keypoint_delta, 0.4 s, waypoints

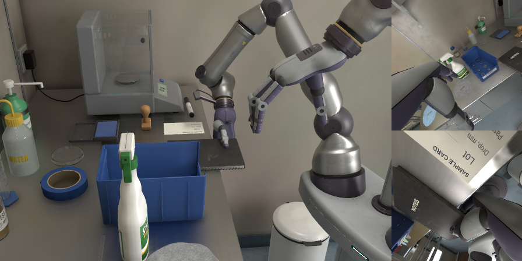R 95 637 1043, 10 1 -99, 0 100 1, 7, tips 17 39 137, 23 62 138, 6 63 137, -13 63 134. L 174 345 671, 0 100 0, 100 0 5, 106, tips 17 12 136, 28 -115 137, 5 -116 138, -18 -116 134. Camera 643, 1 48 87, 100 -1 0

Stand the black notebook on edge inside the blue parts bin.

R501490499497502500497489500t505539480i498475488m500489495r501492497 L500500500
